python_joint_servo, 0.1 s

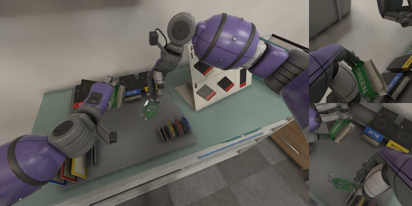R joints 99 50 -65 107 91 -88 52, 441 -125 170, -59 22 -77, 80 22 -55, 4, tips 15 36 124, 23 55 126, 6 55 125, -10 43 56. L joints 72 43 -72 126 -17 -56 64, 532 20 148, 67 -17 -73, -62 41 -67, 81, tips 16 1 124, 24 -96 126, 6 -96 126, -10 -44 56. Torso joints 412. Base. Head -19 49. Camera 166 -25 489, 62 -21 -76, -32 -95 0
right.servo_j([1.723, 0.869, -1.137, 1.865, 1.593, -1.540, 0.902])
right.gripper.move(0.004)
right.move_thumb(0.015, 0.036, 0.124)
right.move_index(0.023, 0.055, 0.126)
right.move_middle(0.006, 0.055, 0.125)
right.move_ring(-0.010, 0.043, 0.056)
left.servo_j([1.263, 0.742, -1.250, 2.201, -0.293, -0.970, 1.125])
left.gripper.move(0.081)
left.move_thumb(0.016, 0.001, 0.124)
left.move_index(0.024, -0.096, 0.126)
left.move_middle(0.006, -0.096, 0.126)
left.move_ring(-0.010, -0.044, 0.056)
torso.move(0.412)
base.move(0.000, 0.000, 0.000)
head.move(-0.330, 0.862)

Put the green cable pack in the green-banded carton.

right.servo_j([1.750, 0.843, -1.155, 1.846, 1.577, -1.594, 1.072])
right.gripper.move(0.000)
right.move_thumb(0.017, 0.053, 0.118)
right.move_index(0.021, 0.044, 0.121)
right.move_middle(0.006, 0.048, 0.121)
left.gripper.move(0.067)
left.move_thumb(0.017, -0.018, 0.125)
left.move_index(0.024, -0.086, 0.127)
left.move_middle(0.005, -0.089, 0.126)
left.move_ring(-0.010, -0.044, 0.055)
